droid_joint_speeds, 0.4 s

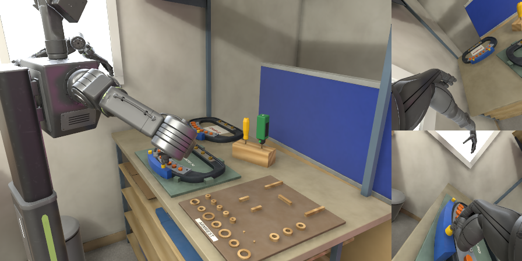R joints 34 72 -74 122 103 -18 -51, 349 -141 76, 5 34 -94, 37 86 33, 0, tips 18 37 68, 15 40 104, 5 37 62, -9 34 56, -19 33 51. L joints -67 79 94 128 86 -80 27, 383 401 368, 1 0 -100, -100 0 -1, 81, tips 13 10 103, 18 -89 104, 3 -90 105, -11 -90 102, -24 -88 86. Torso joints 772. Base. Camera -291 -1077 609, 62 71 -33, 75 -66 -2

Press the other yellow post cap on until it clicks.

[-0.03, -0.02, 0.01, -0.03, 0.04, 0.00, -0.06, 1.00, 0.000, 0.000, 0.000, -0.002, 0.007, 0.002, 0.000, 0.000, 0.000, 0.000, 0.000, 0.000, 0.000, 0.000, 0.000, 0.00, 0.01, 0.00, -0.01, 0.00, 0.00, 0.00, 0.00, 0.000, 0.000, 0.000, 0.000, 0.000, 0.000, 0.000, 0.000, 0.000, 0.000, 0.000, 0.000, 0.000, 0.000, 0.000, -0.002, 0.000, 0.000, 0.000]
